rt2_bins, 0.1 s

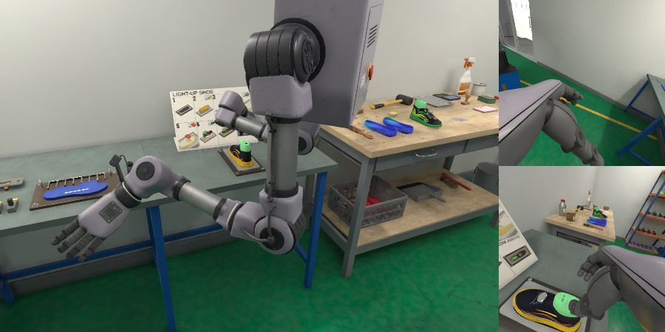R 401 -423 1026, 28 -29 -91, -68 -73 2, 45, tips 15 17 124, 23 77 125, 5 77 125, -11 40 66, -27 38 59. L 453 395 1065, 73 2 -69, 7 -100 4, 96, tips 15 12 123, 26 -105 124, 5 -106 125, -16 -106 122, -40 -102 103. Base. Camera -172 797 1571, 37 -80 -47, -90 -43 1

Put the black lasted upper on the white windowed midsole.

0 117 134 130 128 128 128 135 128 128 128 128 128 128 128 128 128 128 128 128 128 128 128 128 128 128 128 128 128 0 128 128 128 128 128 128 128 128 128 128 128 128 128 128 128 128 128 128
